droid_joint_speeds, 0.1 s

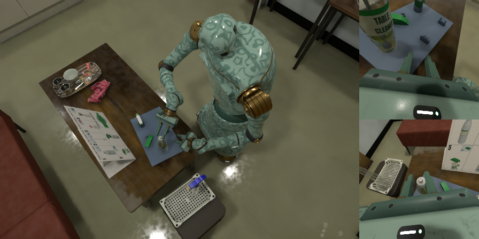R joints 58 17 -69 115 27 -80 -110, 549 62 725, 68 47 -56, 57 -82 0, 28. L joints 5 8 -15 105 -147 60 -76, 452 50 543, 42 -71 -57, -86 -51 0, 32. Torso joints 132. Base. Camera 627 562 1866, -17 -42 -89, -90 44 -4

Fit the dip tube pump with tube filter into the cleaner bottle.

[0.00, 0.00, 0.00, 0.01, 0.00, 0.00, 0.00, 0.75, 0.03, -0.03, -0.01, -0.07, 0.01, -0.04, -0.02, 0.71, 0.000, 0.000, 0.000, 0.00]
